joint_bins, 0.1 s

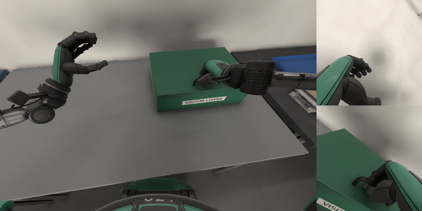R joints 121 69 -124 134 30 -53 82, 499 -179 140, 29 5 -95, 95 13 30, 0, tips 15 50 121, 21 54 125, 4 48 123, -12 48 120, -28 60 109. L joints 101 88 -122 131 91 47 36, 473 177 286, 49 -87 0, -67 -38 -64, 62, tips 15 -8 124, 21 -85 125, 4 -85 125, -12 -86 121, -28 -88 109. Torso joints 231. Base. Head 0 46. Camera 139 0 473, 59 0 -81, 0 -100 0

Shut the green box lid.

123 129 133 128 128 127 126 0 128 128 128 128 128 128 128 128 128 128 128 128 128 128 128 128 128 128 128 128 128 128 164 128 128 128 128 128 128 128 128 128 128 128 128 128 128 128 128 128 128 128 128 128
